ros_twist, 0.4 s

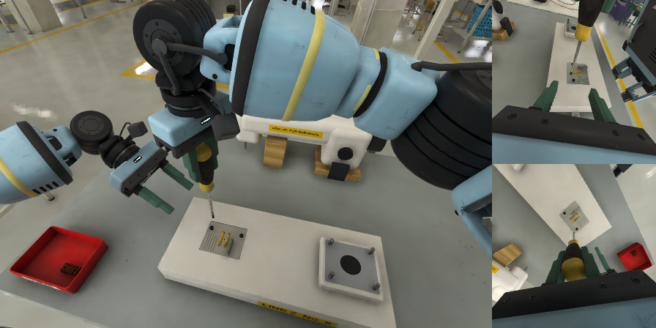R 431 109 246, 0 0 -100, -83 56 0, 29. L 446 182 137, -27 -81 -52, -95 31 1, 59. Base. Head 6 45. Camera 162 8 529, 71 7 -70, 10 -99 0

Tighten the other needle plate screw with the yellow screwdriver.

right_twist: {linear: {x: -0.009, y: 0.003, z: -0.008}, angular: {x: 0.01, y: -0.02, z: 0.02}}
right_gripper: {position: 0.000}
left_twist: {linear: {x: 0.000, y: 0.000, z: 0.000}, angular: {x: 0.00, y: 0.00, z: 0.00}}
left_gripper: {position: 0.059}
cmd_vel: {linear: {x: 0.000, y: 0.000}, angular: {z: 0.000}}
head: {pan: 0.00, tilt: 0.00}
